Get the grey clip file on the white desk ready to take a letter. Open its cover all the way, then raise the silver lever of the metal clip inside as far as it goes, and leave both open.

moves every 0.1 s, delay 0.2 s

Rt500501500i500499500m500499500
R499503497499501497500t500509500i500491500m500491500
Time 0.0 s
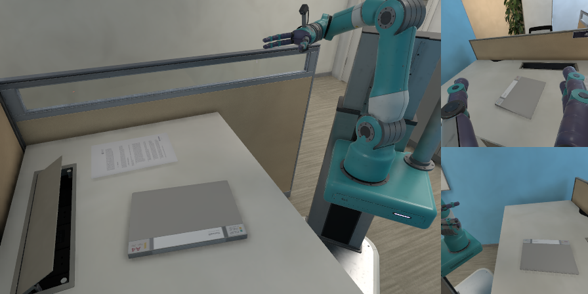C535 R545559466426507433434513574106t500437622i510562623m490562623e610535446

R498508492498502493500t500512500i500488500m500488500
R497512487497503489500t500511499i500489499m500489499
R496516484496505485500t500508499i500490499m500490499
R495518482496506483500t500507500i500489500m500489500
R495519481495507483500t500506500i500488500m500488500
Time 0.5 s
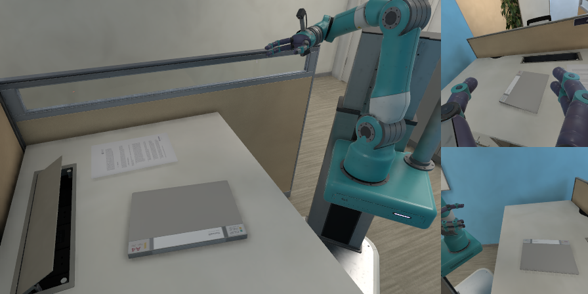C535 R544563462425514436439523576086t500449622i510549623m490549623e611535442

R495519481495507484500t500506500i500488500m500488500
R495520481495508484500t500507500i500488500m500488500
R495520481494508484500t500508500i500488500m500488500
R495519480494509484500t500508500i500488500m500488500
R495520480494509485500t500509500i500488500m500488500
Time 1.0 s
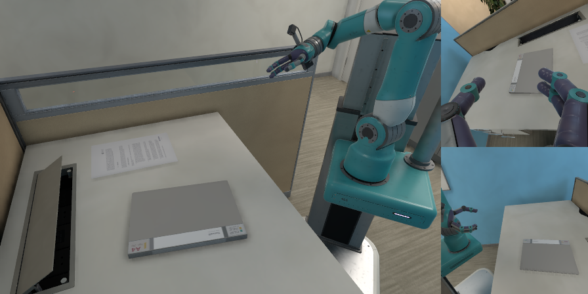C535 R541574452424532444461547579060t500459622i510533623m490533623e616534432

R496520480493509485500t500509500i500488500m500488500
R495520480492510485500t500511500i500495500m500495500
R495521480492510486500t500512500i500495500m500495500
R495521480493510486500t500512500i500496500m500496500
R494521480492510486500t500503499i500496499m500496499
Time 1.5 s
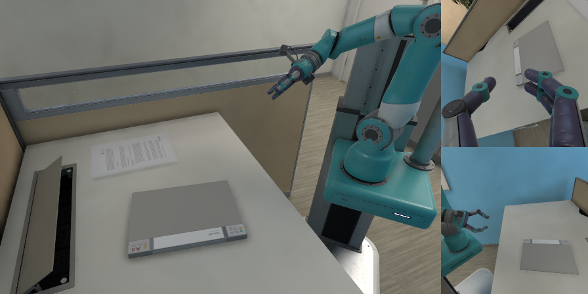C535 R538586441425546452491565576031t500472622i510518623m490518623e622534425

R494521479492510486500t500512495i500488496m500488496
R495521479492510487500t500504499i500498499m500498499
R495521480492511487500t500513496i500492497m500492497
R494522480493512487500t500499502i500505502m500505502
R494522479493512487500t500502500i500499500m500499500
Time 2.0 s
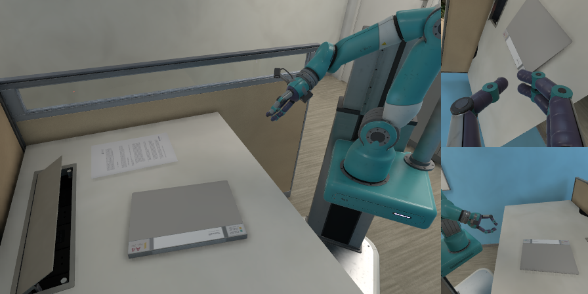C535 R535598430430558458522573564010t500485620i510510621m490510621e626535426

R495522478493512487500t500495503i500506502m500506502
R495523478494513488500
R494523478495514489500
R493523477495514489500
R493524477496515490500
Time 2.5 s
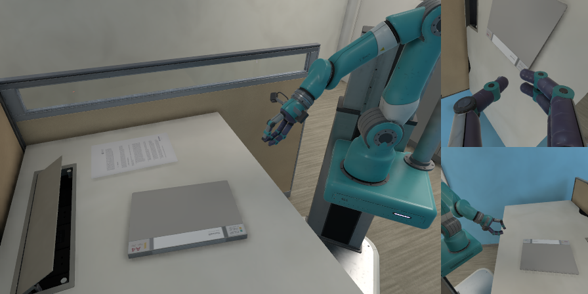C535 R532610418436569466553571546014t500485622i510514623m490514623e623534431

R493524476497516491500
R494525475498517492500
R494526475499518494500
R493526475500518496500
R493526475500518499500
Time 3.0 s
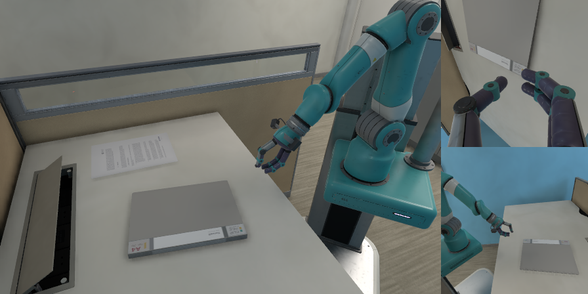C535 R528624405441578481575562523016t500484622i510515623m490515623e609534431

R494525474500518502500
R494525474501518504500
R494525475501517506500
R495522479500514507500
R497516485500511507500
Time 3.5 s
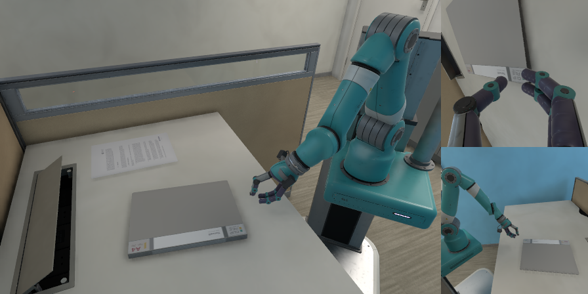C535 R525639392437577503577563497016t500484622i510515623m490515623e592540415

R498509491500506505500
R499504496
hold
hold
R498508501500504499500
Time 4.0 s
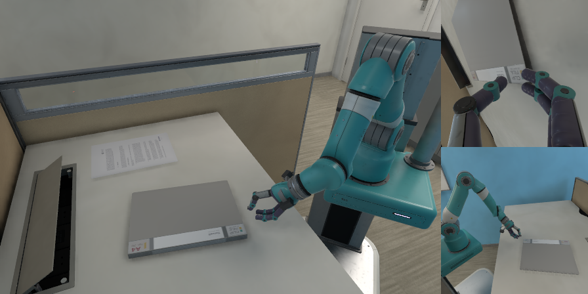C535 R524645386431572512571570488016t500484622i510515623m490515623e586547403

R496517502500508499500
R496520502500508499500
R496520502499508499500
R495518501
R493515499
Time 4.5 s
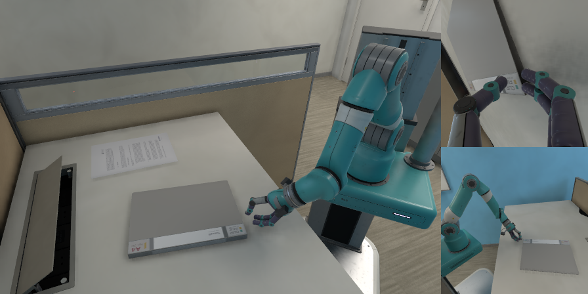C535 R522652387434573519570569480016t500484622i510515623m490515623e582551399

R495511499
R497508499
R499505500
Ri500502501m500502501
Ri500504502
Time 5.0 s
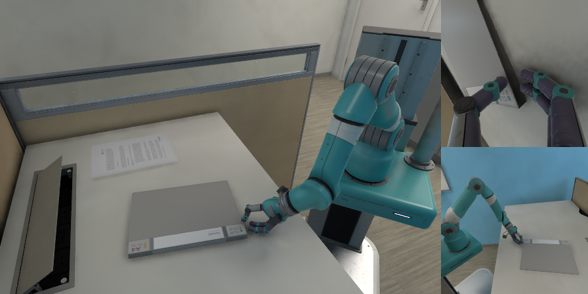C535 R520658387435573520570568478014t500484622i510512622m490512622e577557395

Rm500505502
R498502500i500506502
R498498500m500506502
R497495499i500506502m500506502
R497496499i500505501m500505501
R496499499i500501500m500500499
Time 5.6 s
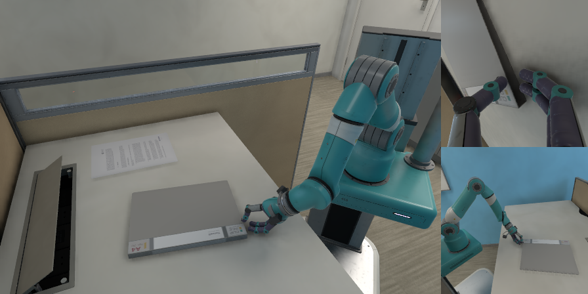C535 R520657387435573520570568478015t500484622i510513623m490513623e577556395

R492501499i500498499m500498499
R489502498
R487501498
R486500497501499500500
R490501497506495499500
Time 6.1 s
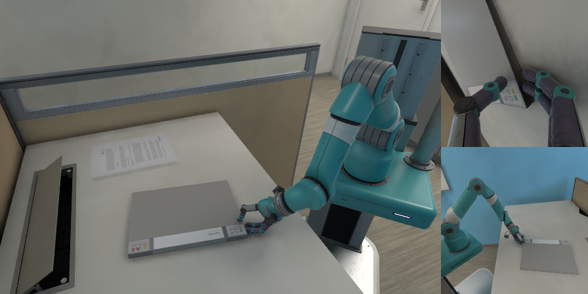C535 R516657386435573520570568478017t500484622i510516624m490515623e576557396

R496502497510490498500
R499501497513487498500
R499501498514486498500
R499500498513487498500
R499500498513487498500m500504502
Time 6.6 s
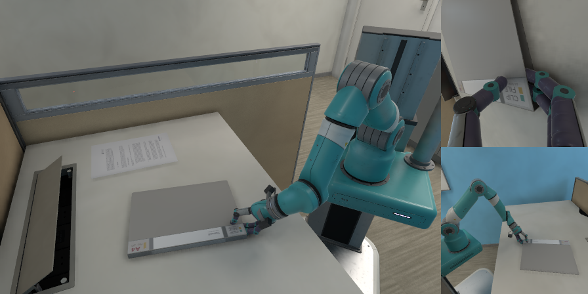C535 R512657385434572521573568496015t500484622i510515623m490513622e574559395

R499500497514487498500
R499500497514487498500i500497499m500506502
R499500497514487498500i500496499m500507502
R499500497514487498500i500495499m500508502
R499499497514487498500i500495498m500508502
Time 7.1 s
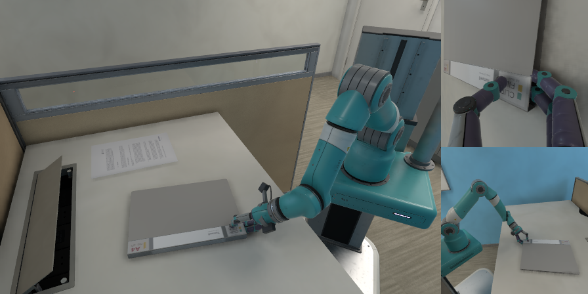C535 R512657383431569523572562531016t500484622i510518624m490511622e574560393

R500498497514488498500i500494498m500509502
R501498497514488497500
R502498497514488497500
R502498498514488498500i500495499m500505501
R502498498514488498500
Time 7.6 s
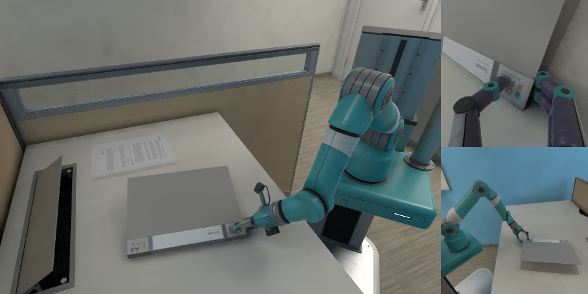C535 R512656382429566524563546562017t500484622i510515623m490516623e575561391

R502498497514488497500i500496499m500497500
R503498497515489497500t500502499m500495499
R503498498515489497500
R502498498515489497500i500498499m500497499
R502498498515489497500
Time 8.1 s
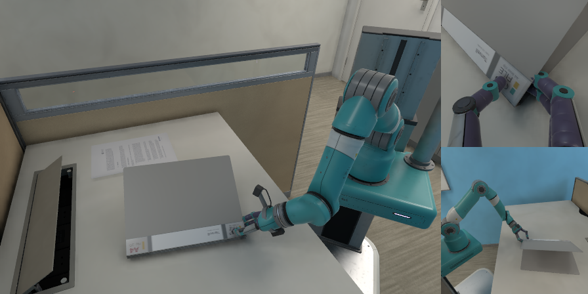C535 R513655380426563524550527582019t500483623i510514623m490519624e576562389

R502499497515489497500
R503499498515489497500i500499500
R503499498514489497500
R502499498515489497500t500502500
R502499497515489497500i500499500
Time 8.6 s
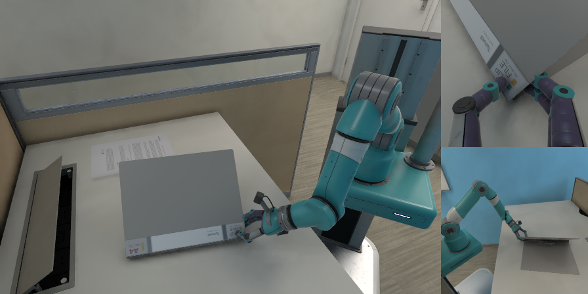C535 R514654379424559526530496595016t500484622i510513623m490515623e577562388

R502499497515490497500
R502499498516490497500t500501500i500499500
R503499497516490497500i500499500
R503499497515490497500
R502499497515490497500
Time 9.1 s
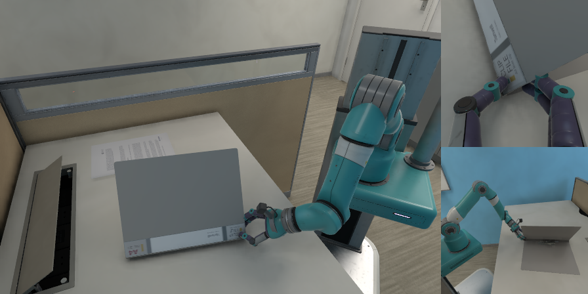C535 R515653378422556527509467594015t500485622i510514623m490515623e578563386

R502499497516490496500i500500499
R502499496516490496500t500499500
R502498496513491497500
R499493497502494498500
R496485499491498499500
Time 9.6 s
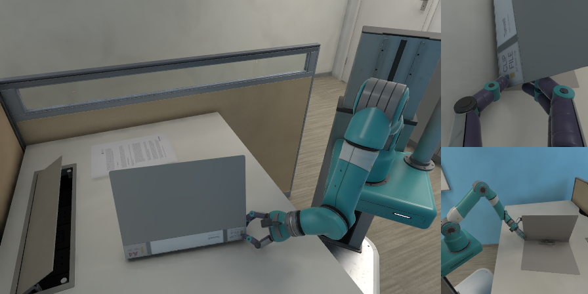C535 R517653376420553528490441580015t500485622i510514623m490515623e580564384

R494469502486500499500i500501501
R494455504485500498500
R494449506485500498500
R495452506486500498500
R497471503492500498500
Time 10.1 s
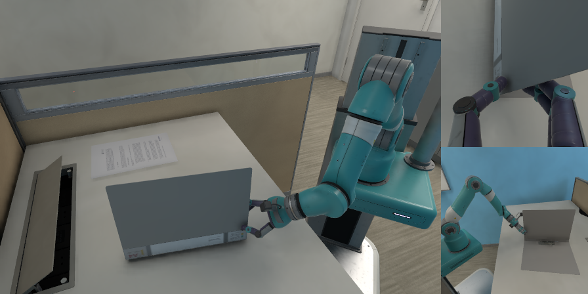C535 R515640376420558517483452586017t500484622i510515623m490515623e584553394

R499490501
hold
hold
hold
R501499493502498498500t500493500i500506500m500506500
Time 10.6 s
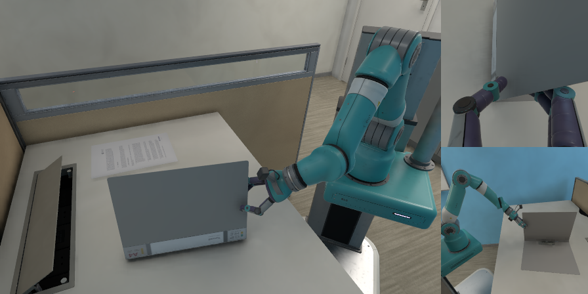C535 R513627377422562509482464592017t500484622i510515623m490515623e589544405

R503498486504496496500t500486500i500514500m500514500
R504499479507494495500t500487500
R505500474509492496500
R506502470510490496500
R506505468510489496500
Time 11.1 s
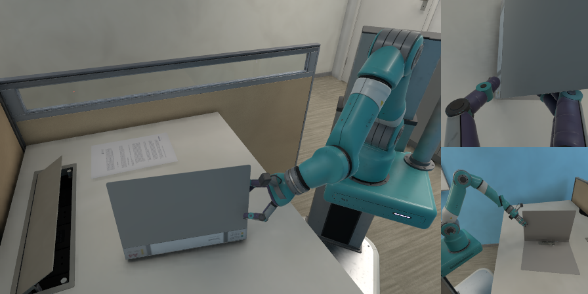C535 R515626372424565509476459588038t500473622i510525624m490525623e589545403

R506509467507490497500
R506513467505492498500
R506519468502495498500
R505524471500497497500
R504529476500496497500
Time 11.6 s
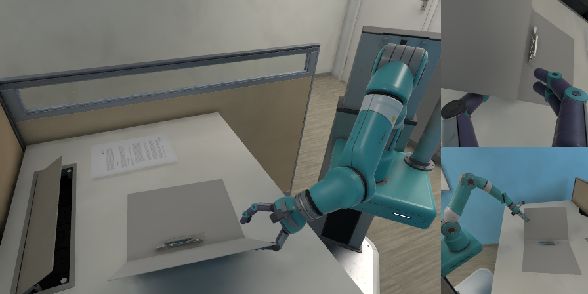C535 R518630354427568506459448575045t500470622i510529623m490529623e589551393

R503532480500495498500
R502532485499496498500
R503530490499497498500
R504525494
R506519498
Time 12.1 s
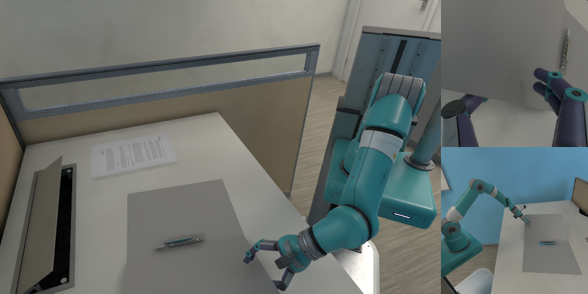C535 R520646342430571502452450572045t500470622i510529623m490529623e585562382

R511511501
R516504504
R520499506498502501500
R521495508495505502500
R514488515492508503500
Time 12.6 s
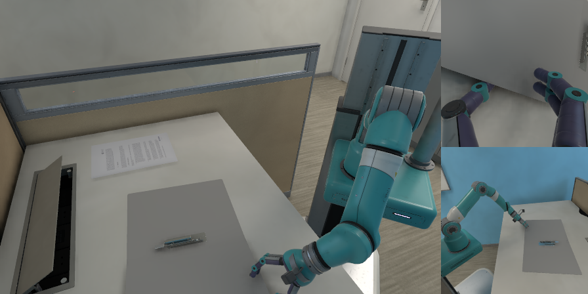C535 R525655341430572501450451571045t500470622i510529623m490529623e586565379

R505481519491509503500
R501486513494506502500
hold
R500500500
hold
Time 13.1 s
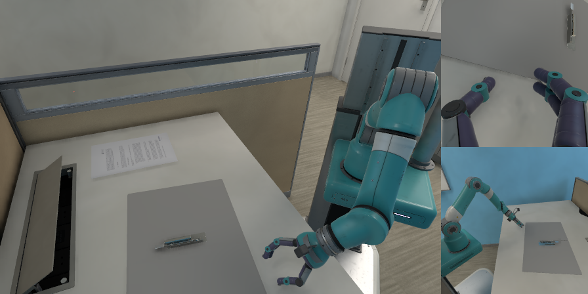C535 R531649348427568500461458582045t500470622i510529623m490529623e591558383

hold
Rt500495501i500505501m500505501
Rt500484503i500516502m500516502
Rt500476502i500526501m500523502
Rt500475499i500526499m500528499
Rt500483498i500519498
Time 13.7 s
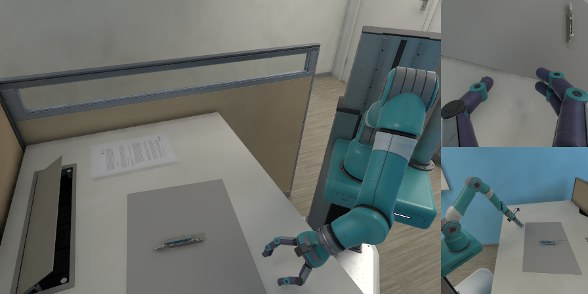C535 R531649348427568500461458582056t500464624i510535625m490534624e591558383

Rt500489498i500510498
hold
Rt500497499
R498500501500501500500t500503499i500497499m500497499
R486498505498503501500t500512499i500489499m500489499
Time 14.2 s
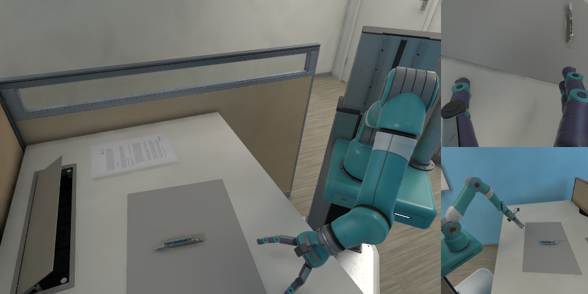C535 R531649348427568500461458582106t500437623i510562624m490562624e591558383

R473497509496505501500i500489499m500489499
R464496513494506501500t500510499i500489499m500489499
R458496515493506502500t500508500i500488498m500488498
R455496515492506503500t500506500i500487494m500487494
R455497515493506503500t500505500i500486489m500487489
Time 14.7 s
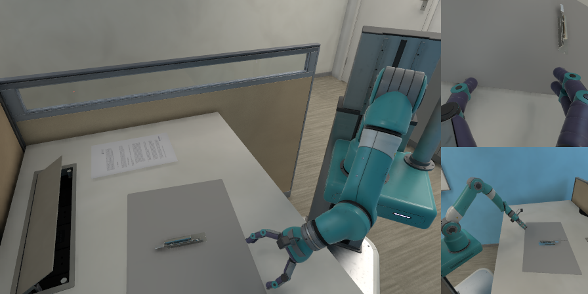C535 R521648351426568502467462587086t500449622i510550623m490550623e585558386

R456499516493505503500t500505497i500489488m500489488
R455500516493504504500t500507494i500496494m500496494
R455502515493504504500t500509491i500498496m500497496
R456503515493503504500t500511489i500501500m500501500
R456505515494502504500t500511497i500496499m500496499
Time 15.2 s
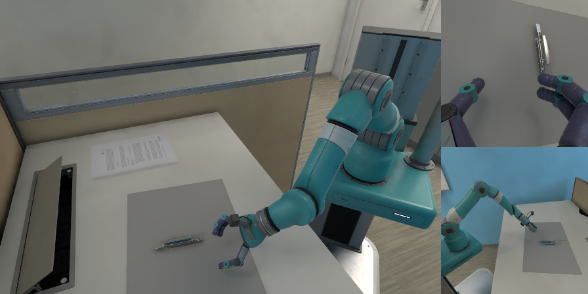C535 R496647360423564501478473594058t500459620i510531611m490531611e573563391

R455507515494501504500t500497501i500499499m500499499
R456510515494501504500t500498499
R458512514494500504500t500500495
R466512511496499503500t500505498i500496499m500497499
R476510508497499502500t500510498i500491497m500492497
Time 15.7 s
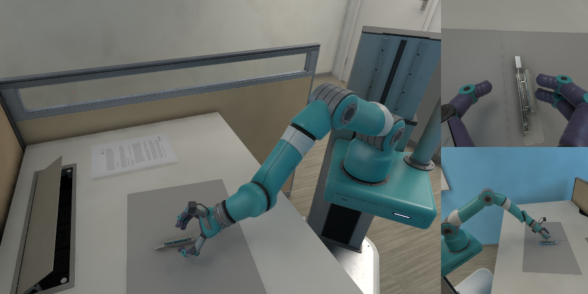C535 R474649367420560497484482597047t500467614i510529610m490529610e560574397

R488505504t500500499i500501500m500501500
Rt500498498
hold
hold
hold
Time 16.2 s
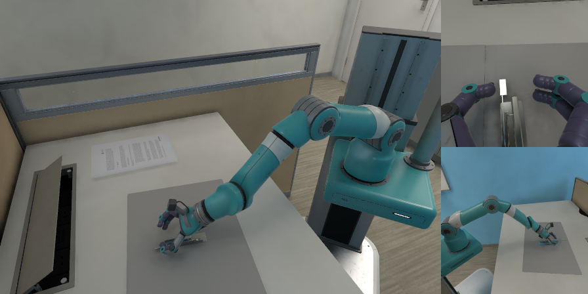C535 R461654372418557494484487598042t500471609i510527609m490527609e554582400

hold
R495510500500501501500
R491520501
R492521502500501500500
R497516502
